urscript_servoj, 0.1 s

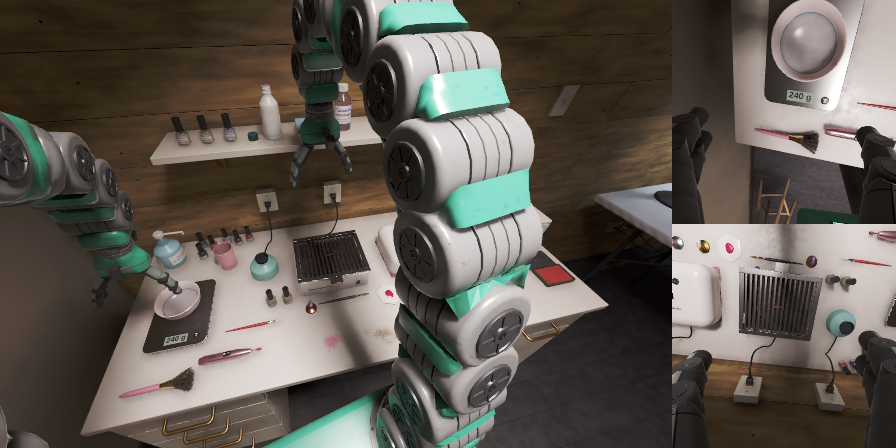R joints 0 6 0 15 0 34 -90, 559 -214 1161, 0 0 -100, 0 100 0, 126, tips 0 -75 146, 12 74 147, -12 74 147. L joints 2 4 -4 27 -2 20 84, 506 265 984, 2 18 -98, -12 -98 -18, 126, tips 0 75 145, 12 -74 147, -12 -74 147. Camera 27 -32 1498, 69 -28 -67, -38 -92 0
servoj([0.0007, 0.1031, -0.0002, 0.2688, 0.0006, 0.5858, -1.5710]) # right
rq_move(0) # right
set_thumb([0.000, -0.075, 0.146]) # right
set_index([0.012, 0.074, 0.147]) # right
set_middle([-0.012, 0.074, 0.147]) # right
servoj([0.0407, 0.0666, -0.0743, 0.4695, -0.0374, 0.3475, 1.4590]) # left
rq_move(0) # left
set_thumb([0.000, 0.075, 0.145]) # left
set_index([0.012, -0.074, 0.147]) # left
set_middle([-0.012, -0.074, 0.147]) # left

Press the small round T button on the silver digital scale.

servoj([0.0331, 0.0725, -0.1040, 0.5161, -0.0361, 0.2739, 1.4556]) # left
